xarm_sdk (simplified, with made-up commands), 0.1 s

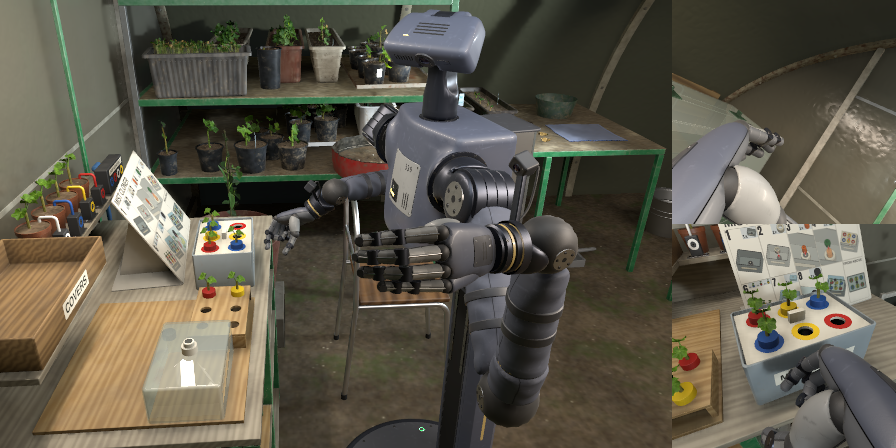R 344 -321 106, 47 44 -76, 68 -73 0, 27, tips 15 18 124, 15 76 125, 6 43 74, -10 41 64, -21 39 59. L 359 487 530, 86 -49 -13, -50 -79 -36, 96, tips 15 12 123, 21 -106 124, 4 -106 125, -13 -107 122, -28 -104 102. Base. Camera 564 1028 828, -25 -87 -43, -96 27 0
right.set_servo_cartesian([344.4, -321.1, 105.6, -179.7, -40.2, 43.1])
right.set_gripper_position(240)
right.move_thumb(15.4, 17.6, 124.1)
right.move_index(15.0, 76.1, 125.4)
right.move_middle(6.3, 43.3, 74.0)
right.move_ring(-9.8, 41.3, 64.4)
right.move_little(-21.4, 39.3, 58.7)
left.set_servo_cartesian([359.1, 486.8, 529.7, -110.3, -67.3, -100.6])
left.set_gripper_position(850)
left.move_thumb(15.0, 12.0, 123.1)
left.move_index(21.1, -105.6, 124.2)
left.move_middle(4.0, -106.2, 125.3)
left.move_ring(-12.6, -106.9, 121.5)
left.move_little(-28.1, -104.4, 102.2)
base.move(0.0, 0.0, 0.0)

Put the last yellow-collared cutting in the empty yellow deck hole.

right.set_servo_cartesian([352.1, -278.1, 74.3, -180.3, -38.7, 39.9])
right.move_thumb(15.5, 17.5, 124.2)
right.move_index(15.0, 75.8, 125.4)
right.move_middle(6.5, 43.4, 74.3)
right.move_ring(-9.6, 41.0, 64.5)
right.move_little(-21.1, 39.3, 59.0)
left.set_servo_cartesian([360.1, 486.7, 529.5, -110.3, -67.3, -100.6])
